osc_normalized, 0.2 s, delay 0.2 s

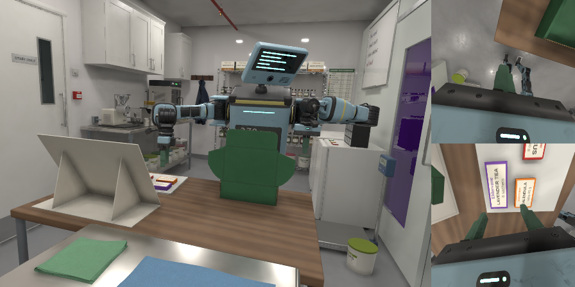R 556 -378 987, 2 -2 -100, -98 -21 -2, 71. L 367 237 1058, -1 1 -100, 0 -100 -1, 0. Base. Camera 1628 86 1280, -96 -21 -17, -22 97 4

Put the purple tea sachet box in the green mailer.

[0.022, -0.051, -0.005, 0.008, 0.001, -0.061, -0.29, 0.000, 0.000, 0.000, 0.000, 0.000, 0.000, 0.99, 0.000, 0.000, 0.000]
